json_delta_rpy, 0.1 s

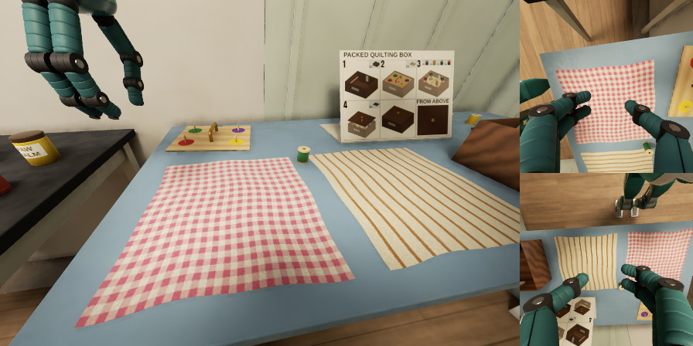R 343 -275 381, 0 -1 -100, 0 100 -1, 46, tips 0 -34 145, 12 29 146, -12 29 146. L 463 136 205, 0 1 -100, 98 -18 -1, 47, tips 0 35 145, 12 -29 146, -12 -29 146. Base. Head -9 34. Camera 196 -13 255, 82 -12 -57, -15 -99 0

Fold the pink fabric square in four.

{"right": {"grip": 0.38, "thumb": {"thumb_x": 0.0, "thumb_y": -3.2, "thumb_z": 1.3}, "index": {"index_x": 0.0, "index_y": 4.1, "index_z": 0.8}, "middle": {"middle_x": 0.0, "middle_y": 4.1, "middle_z": 0.8}}, "left": {"position": {"x": 1.0, "y": 4.0, "z": -5.7}, "rotation": {"roll": 0.0, "pitch": 0.0, "yaw": 2.5}, "grip": 0.39, "thumb": {"thumb_x": 0.0, "thumb_y": 3.2, "thumb_z": 1.3}, "index": {"index_x": 0.0, "index_y": -4.3, "index_z": 1.3}, "middle": {"middle_x": 0.0, "middle_y": -4.3, "middle_z": 1.3}}}
